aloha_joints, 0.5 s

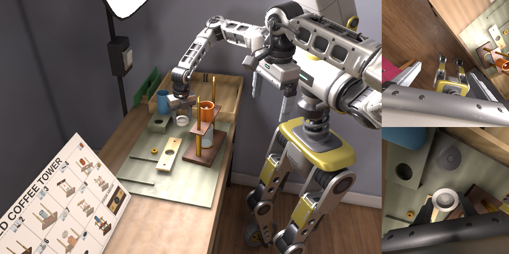R joints 82 75 -105 110 -101 69 127, 369 -355 891, 0 0 -100, -100 -2 0, 56. L joints 138 41 -98 112 133 -99 72, 312 138 1247, 0 0 -100, 0 -100 0, 110. Torso joints 471. Base. Camera 727 667 1664, -29 -74 -60, -93 37 -1
[2.409, 0.714, -1.708, 1.958, 2.313, -1.721, 1.258, 1.00, 1.432, 1.303, -1.841, 1.927, -1.755, 1.209, 2.211, 0.51, 0.471, 0.000, 0.000, 0.000]

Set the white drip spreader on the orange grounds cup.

[2.409, 0.714, -1.705, 1.955, 2.314, -1.725, 1.258, 1.00, 1.721, 1.332, -1.708, 2.142, -1.529, 1.561, 1.936, 0.46, 0.470, 0.000, 0.000, 0.000]
